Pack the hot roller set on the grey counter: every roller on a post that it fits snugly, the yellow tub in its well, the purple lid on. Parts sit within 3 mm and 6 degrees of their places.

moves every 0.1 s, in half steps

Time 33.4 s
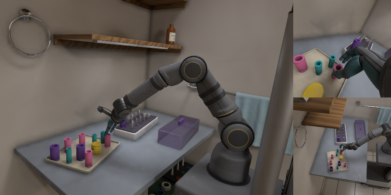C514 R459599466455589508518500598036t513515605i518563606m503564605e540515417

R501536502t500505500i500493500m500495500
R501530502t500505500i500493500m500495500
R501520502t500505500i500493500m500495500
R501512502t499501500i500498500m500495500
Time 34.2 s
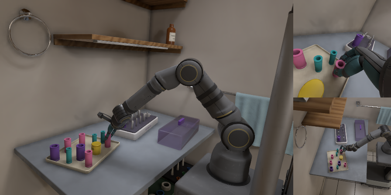C514 R460605466455589508518500598023t513520605i518554606m503556605e538517417

R501490502m500497499
R501470502t501512497
R508448510i500490497
R520430523500504500500
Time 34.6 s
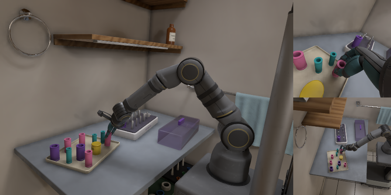C514 R460602466455589508517500598022t513521604i518554606m503557605e539515417

R538422545500510500500
R555418568500516500500
R572418586500518500500
R580424596500520500500
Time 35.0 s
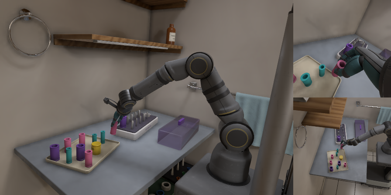C514 R467589475455589511524500597021t513521604i519553606m503557605e547510418

R580434596500520500500m501495498
R575444591500520500500t501510498i499493498m501496498
R568454583500518500500t501508499i499494499m500497499
R561466574500516500500m500497499
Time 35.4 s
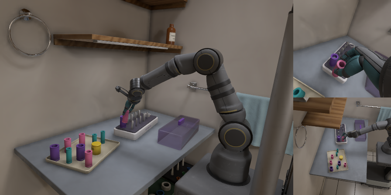C514 R479580490457589516534500594022t513521605i519554606m504556605e554507420

R551480561502514499500t501509498i499494498
R538496545502512499500
R526504531
Rt501510498
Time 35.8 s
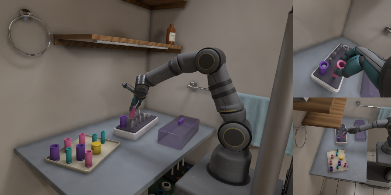C514 R486578498458589519541499591022t513520605i518554606m503556605e555507421

Ri499493498
hold
Rt502511498
hold
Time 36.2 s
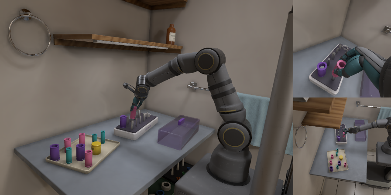C514 R487578499458589520541499591022t513521605i518554606m503556605e555507422

hold
Rt501511497m500496499
Ri500492498
hold
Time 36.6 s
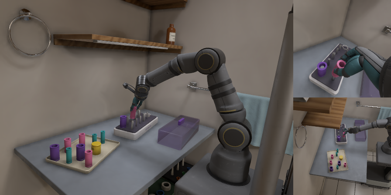C514 R487578499458589520541499591022t514521605i518554606m503556605e555507422

hold
R496506502497500495500t500512497
R496512505494500489500
R495518507492500486500
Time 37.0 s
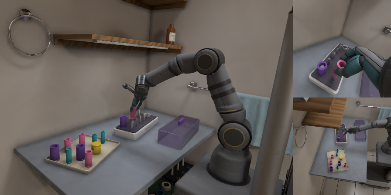C514 R486579499460590519541499591022t513521604i518554606m503556605e554507422

R495522507492500486500
R497530506
R497540504
R499550503
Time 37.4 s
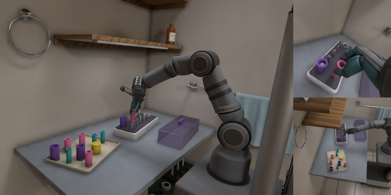C514 R486583500466593516541500591022t513521604i518554606m503556605e551510424

R501558502
R501554502
R501548502t501509498i499494498m500497499
R501534502t500503500i500498500m500499500
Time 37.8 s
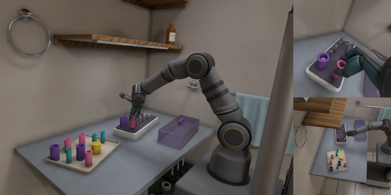C514 R486592500466593516541500591022t513521604i518554606m503556605e548512426

R501522502t500499500i500501500m500501500
Rt500499500i500501500m500502500
Rt500499500i500502500m500502500
Rt500498500i500503500m500503500
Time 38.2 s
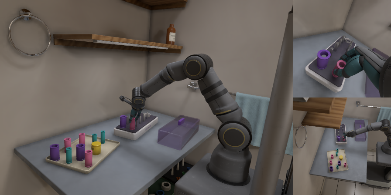C514 R486595500466593516541500591026t513519605i518555606m503558605e547513426

Rt500495500i500507500m500506500
Rt500495500i500508500
Rt500497500
Rt499500500
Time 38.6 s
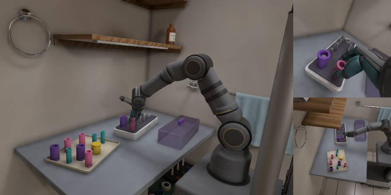C514 R486595500466593516541500591037t513514605i518563606m503563605e547513426

R500488500t500501500
R497468499t500502500i500499500m501499500
R483450489500498500500t500498500i500502500m501502500
R461440474501492502500
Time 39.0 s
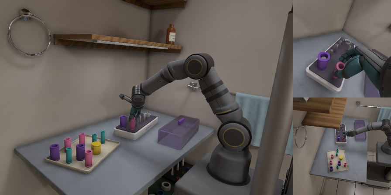C514 R485591500466593516541500591036t513515605i518564606m504564605e548512425

R431448453503488505500m500502500
R407460439504482507500e490504490
R393480429502480508500
R385496424502478508500
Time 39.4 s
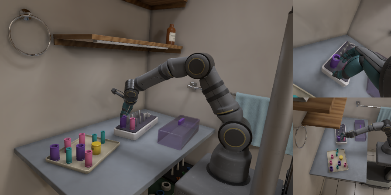C514 R473584491462591514534499594040t513513605i518566606m504566605e547512423

R383506423501480511500
R383516423501478511500
R386522425501480511500
R387528427503480510500
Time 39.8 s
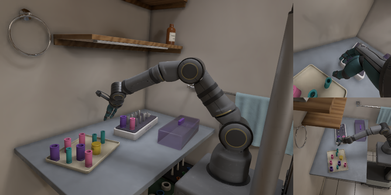C514 R454586479456589510523500597040t513513605i518566606m504566605e539517422

R394530430502480508500
R404532436502482508500
R418532447499484507500
R433532457499488507500
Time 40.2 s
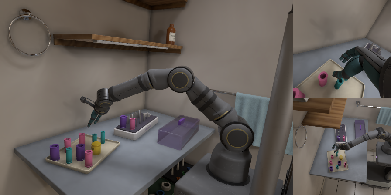C514 R438591468452587507513500599040t513513605i518566606m504566605e531525420

R448532467499490507500
R464532476500492504500
R478524485
hold
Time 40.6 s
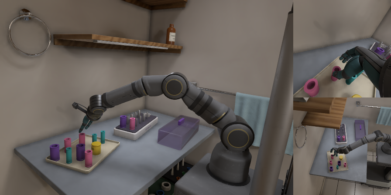C514 R430596463449586504508500600040t513513605i518566606m504566605e527530419

hold
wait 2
R501500502
R501502502
R501512502
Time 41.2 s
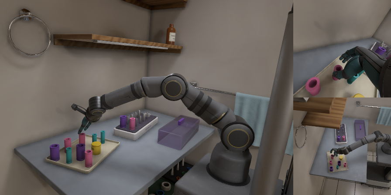C514 R430597463449586504508500600040t513513605i518566606m504566605e526531419

R501522502t500504500i500495500m500496500
R500532500t500506500i500493500m500495500
R500536500i500493500m500495500
R500536500t500505500i500492500m500495500
